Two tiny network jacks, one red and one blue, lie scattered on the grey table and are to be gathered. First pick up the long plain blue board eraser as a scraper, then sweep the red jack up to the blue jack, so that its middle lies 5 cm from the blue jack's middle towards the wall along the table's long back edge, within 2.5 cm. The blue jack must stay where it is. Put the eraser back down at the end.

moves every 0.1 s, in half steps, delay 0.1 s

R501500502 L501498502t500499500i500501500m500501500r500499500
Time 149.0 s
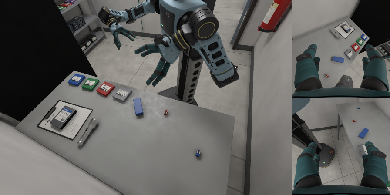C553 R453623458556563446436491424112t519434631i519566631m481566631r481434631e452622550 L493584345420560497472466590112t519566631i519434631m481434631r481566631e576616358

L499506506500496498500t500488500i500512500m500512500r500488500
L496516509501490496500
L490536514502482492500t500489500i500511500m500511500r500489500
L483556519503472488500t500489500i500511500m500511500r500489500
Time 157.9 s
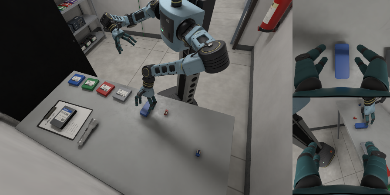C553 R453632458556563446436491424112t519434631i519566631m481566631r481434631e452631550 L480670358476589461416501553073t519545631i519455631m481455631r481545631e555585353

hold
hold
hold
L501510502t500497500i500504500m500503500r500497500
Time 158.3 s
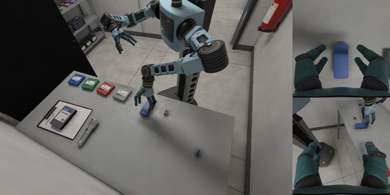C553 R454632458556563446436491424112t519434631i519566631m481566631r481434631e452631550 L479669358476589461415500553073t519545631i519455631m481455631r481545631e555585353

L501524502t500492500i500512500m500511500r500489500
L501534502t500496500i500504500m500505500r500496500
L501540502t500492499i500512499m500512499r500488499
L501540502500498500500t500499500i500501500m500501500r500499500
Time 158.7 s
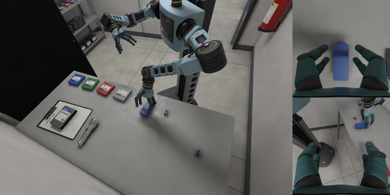C553 R454632458556563446436491424112t519434631i519566631m481566631r481434631e452631550 L479674359476589461415500553061t519539631i519462631m481461631r481538631e552585353

L501542502t500493500i500511499m500510499r500490499
L501538502t500499500i500499500m500499500r500501500
L501534502t500499500m500499500
L501522502
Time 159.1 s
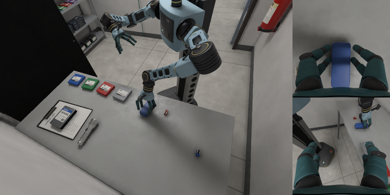C553 R453632458556563446436491424112t519434631i519566631m481566631r481434631e452631550 L479680359476589461414500552049t519534631i519469631m481467631r481532631e548586353

hold
hold
Lt500495500i500505500m500505500r500495500
hold
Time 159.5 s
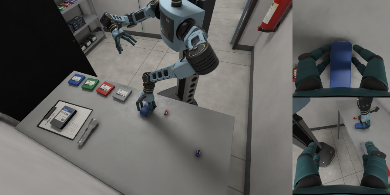C553 R454632458556563446436491424112t519434631i519566631m481566631r481434631e452631550 L479683359476589461415500552054t519535631i519465631m481465631r481535631e546587353

Lt500495500
Lt500500501i500499500m500505500
Lt500491499i500514498m500514498r500486498
Lt500481495i500529491m500528492r500473492
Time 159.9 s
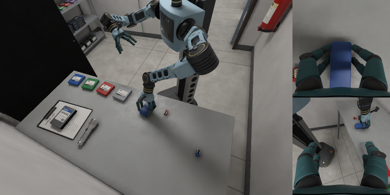C553 R454632458556563446436491424112t519434631i519566631m481566631r481434631e452631550 L479683359476589461415500552048t519532631i519468631m481467631r481532631e546587353

Lt500476492i500536487m500535488r500466488
Lt500480494i500531490m500530491r500472491
Lt500484496i500526492m500525493r500477493
Lt500487497i500523494m500522495r500481495
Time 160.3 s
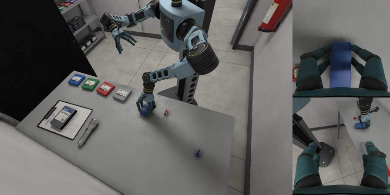C553 R454632458556563446436491424112t519434631i519566631m481566631r481434631e452631550 L479683359476589461415500552044t519529631i519470631m481469631r481529630e546587353

Lt500488497i500520495m500519495r500483496
Lt500489498i500518496m500517497r500485497
Lt500490498m500516497r500486497
L502490500i500517496
L502472500r500486497
L506452499500504500500
L513440499500510500500
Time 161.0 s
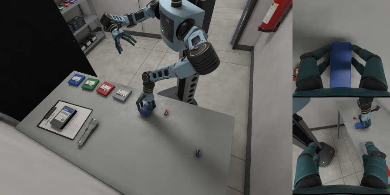C553 R453632458556563446436491424112t519434631i519566631m481566631r481434631e452631550 L479680359476589461415500552044t519530631i519469631m481469631r481530631e547586353

L521446497500520500500
L534464496498530500500e599540497
L537484499498540500500e589528505
L539496501500546500500e566480516
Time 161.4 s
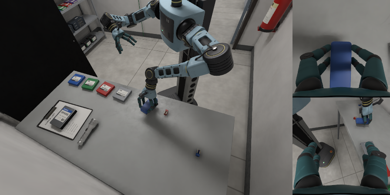C553 R454632458556563446436491424112t519434631i519566631m481566631r481434631e452631550 L483672358472589464422500562044t519530631i519469631m481469631r481530631e561589352

L537498500500542500500e540440524
L533498500500532500500
L525498500500520500500
L515498499
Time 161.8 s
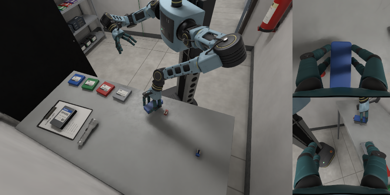C553 R453632458556563446436491424112t519434631i519566631m481566631r481434631e452631550 L488672358464589472439500579044t519530631i519469631m481469631r481530631e570582356

hold
L504500501500502498500
hold
hold
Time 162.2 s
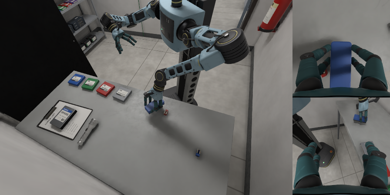C553 R454632458556563446436491424112t519434631i519566631m481566631r481434631e452631550 L489672358463589473441500581044t519530631i519469631m481469631r481530631e570579357

hold
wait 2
L503496503
hold
hold
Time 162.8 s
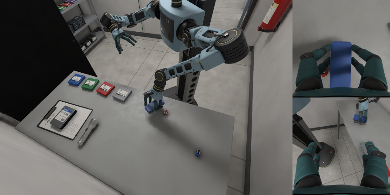C553 R454632458556563446436491424112t519434631i519566631m481566631r481434631e452631550 L489672358463589473441500581044t519530631i519469631m481469631r481530631e570579357

hold
hold
L501518502500498500500
L504538501
L510552492500496500500
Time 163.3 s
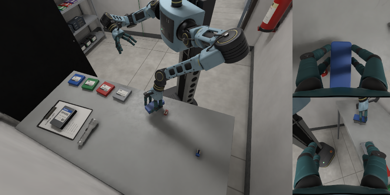C553 R454632458556563446436491424112t519434631i519566631m481566631r481434631e452631550 L489673358463589473441500581044t519530631i519469631m481469631r481530631e570579357

L514552483
L523538473500500502500
L531520462498506500500
L538506453498516500500
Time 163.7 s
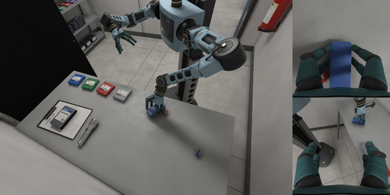C553 R453632458556563446436491424112t519434631i519566631m481566631r481434631e452631550 L491681355464589473440500580044t519530631i519469631m481469631r481530631e570586355

L541498446500524500500
L543496440500530500500
L542496436500532500500
L539498431500532500500
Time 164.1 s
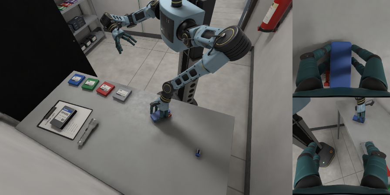C553 R454632458556563446436491424112t519434631i519566631m481566631r481434631e452631550 L498682347460589477450500587044t519530631i519469631m481469631r481530631e570576358

L536496426500532500500
L533496421498530500500
L527496418498526500500e432482502
L523496413500518500500
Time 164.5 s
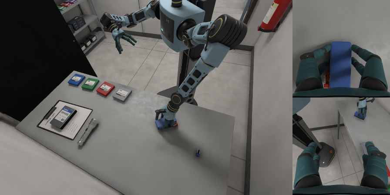C553 R454632458556563446436491424112t519434631i519566631m481566631r481434631e452631550 L504682334457589485467500595044t519530631i519469631m481469631r481530631e561567361

L521498410
L519498412500498500500
L517498410498490500500
L518496406498478500500
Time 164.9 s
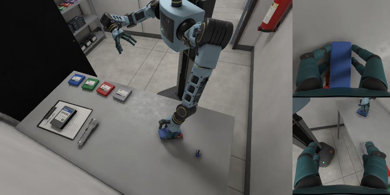C553 R454632458556563446436491424112t519434631i519566631m481566631r481434631e452631550 L508682319456589489475499597044t519530631i519469631m481469631r481530631e552568360

L519496402498470500500
L523496401498462500500
L528498400498456500500
L536498402498452500500
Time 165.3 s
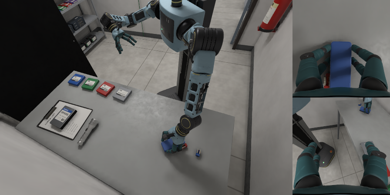C553 R454632458556563446436491424112t519434631i519566631m481566631r481434631e452631550 L511682302458589483460499592044t519530631i519469631m481469631r481530631e546573358

L539498404496452501500
L545496412496454501500
L547496421496458499500
L541496438498466500500
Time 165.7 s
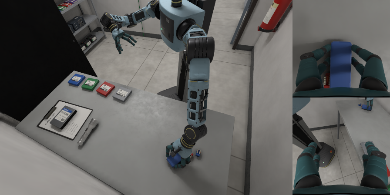C553 R454632458556563446436491424112t519434631i519566631m481566631r481434631e452631550 L519682283465589471435500576044t519530631i519469631m481469631r481530631e541582355

L533498456498476500500
L520498476
hold
hold
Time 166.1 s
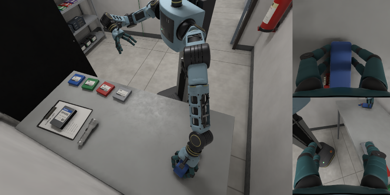C553 R454632458556563446436491424112t519434631i519566631m481566631r481434631e452631550 L524682275470589466426500567044t519530631i519469631m481469631r481530631e541585354

hold
hold
L493488513
L482476523
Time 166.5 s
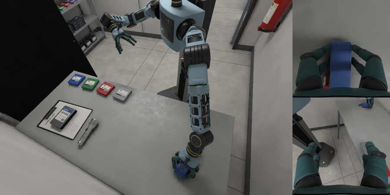C553 R454632458556563446436491424112t519434631i519566631m481566631r481434631e452631550 L524682275470589466425500567044t519530631i519469631m481469631r481530631e540585354

L474456533500498500500
L471440543
L470444567500492500500
L468456593500488500500e493414548
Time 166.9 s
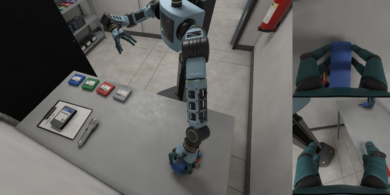C553 R454632458556563446436491424112t519434631i519566631m481566631r481434631e452631550 L520677280470589465425501566044t519530631i519469631m481469631r481530631e538578357

L464472617500484500500e509416547
L461482631502482500500e518424547
L460486634502482500500e519434543
L458488636502480499500e519446540
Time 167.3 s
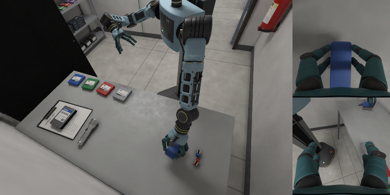C553 R454632458556563446436491424112t519434631i519566631m481566631r481434631e452631550 L514671297473588462420501559044t519530631i519469631m481469631r481530631e540563365

L454490635502478499500e524460530
L450496634502476499500
L445498631502472500500e541504491
L435500627502468500500e536530469
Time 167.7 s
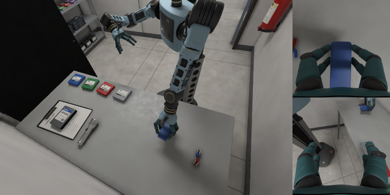C553 R454632458556563446436491424112t519434631i519566631m481566631r481434631e452631550 L504669321479589459412501547044t519530631i519469631m481469631r481530631e548556369

L426500620502462500500e514552456
L420500613502458500500e480566452
L417502600500454500500e443564462
L415504589500454500500e415558478
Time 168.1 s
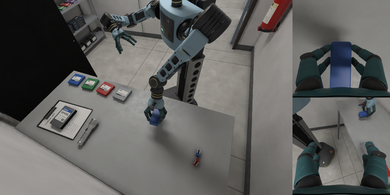C553 R454632458556563446436491424112t519434631i519566631m481566631r481434631e452631550 L493670339487589456404501529044t519530631i519469631m481469631r481530631e549562364

L413506582500454500500e402558489
L414508578501454502500e396552504
L421516572501458502500e398548515
L432526562501464502500e410550518
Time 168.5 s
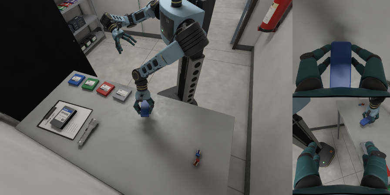C553 R453632458556563446436491424112t519434631i519566631m481566631r481434631e452631550 L477671354503588453400501497044t519530631i519469631m481469631r481530631e529574362

L453542544501476502500e428548516
L471552526501486502500e445542514
L487550511e465532508
L495538505
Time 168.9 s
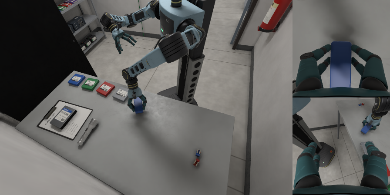C553 R453632458556563446436491424112t519434631i519566631m481566631r481434631e452631550 L469677361509589454401502483044t519530631i519469631m481469631r481530631e519580364

L500522502
hold
hold
hold
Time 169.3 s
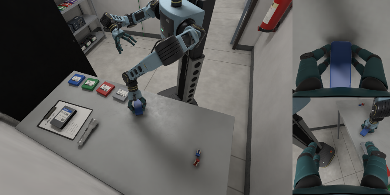C553 R453632458556563446436491424112t519434631i519566631m481566631r481434631e452631550 L468683361509589455402501483044t519530631i519469631m481469631r481530631e517583365

Lt500492499i500514497m500512498r500490498
Lt500497499i500505499m500504499r500496499
Lt500501500i500499500m500499500r500501500
Lt500503500i500497500m500497500r500503500
Lt500504500i500496500m500496500r500504500
Lr500503500
Li500498500m500499500
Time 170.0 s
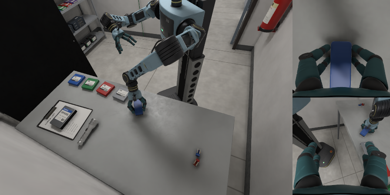C553 R453632458556563446436491424112t519434631i519566631m481566631r481434631e452631550 L468683361508589455401501483052t519534631i519466631m481465631r481533631e517583365

Lr500502500
L502496500t500503500i500497500m500497500r500504500
L502484500
L504464501t500506500i500494500m500494500r500506500
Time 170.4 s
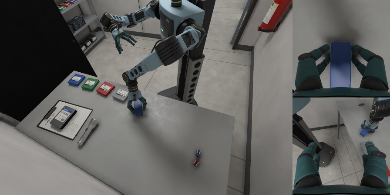C553 R453632458556563446436491424112t519434631i519566631m481566631r481434631e452631550 L468682361508589455401501483056t519536631i519464631m481464631r481536631e517583365

L505436503
L511412507t500505500i500495500m500495500r500505500
L527396517500498500500t500504500i500496500m500496500r500504500
L543394527500498500500t500505500i500495500m500495500r500505500
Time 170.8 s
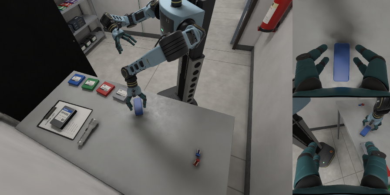C553 R453632458556563446436491424112t519434631i519566631m481566631r481434631e452631550 L469671362508589455401500483067t519542631i519459631m481458631r481541631e521578364

L553398535i500495500m500495500r500505500e566458491
L555406536t500504500i500495500m500495500r500505500
L548424532t500504500i500495500m500495500r500505500
L536446523
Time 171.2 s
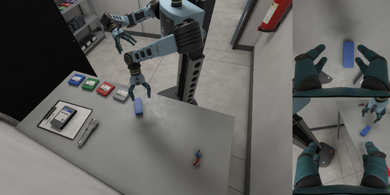C553 R454632458556563446436491424112t519434631i519566631m481566631r481434631e452631550 L478653368507589455402499483079t519548631i519453631m481453631r481547631e535569362

L521468515
hold
hold
hold
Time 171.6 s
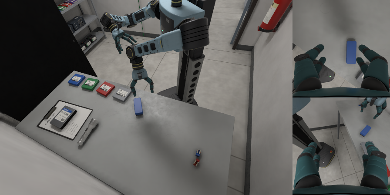C553 R453632458556563446436491424112t519434631i519566631m481566631r481434631e452631550 L480649370508589455402500482082t519549631i519451631m481451631r481549631e538567363

hold
hold
hold
hold
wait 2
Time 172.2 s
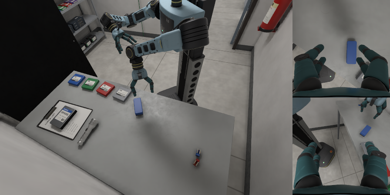C553 R453632458556563446436491424112t519434631i519566631m481566631r481434631e452631550 L480649370508589455402500482082t519549631i519451631m481451631r481549631e537567363

hold
hold
hold
hold
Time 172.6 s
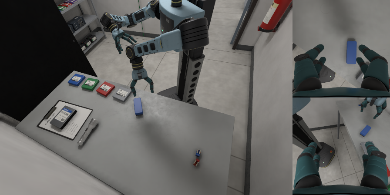C553 R453632458556563446436491424112t519434631i519566631m481566631r481434631e452631550 L480649370508589455402500482082t519549631i519451631m481451631r481549631e537567363

hold
hold
hold
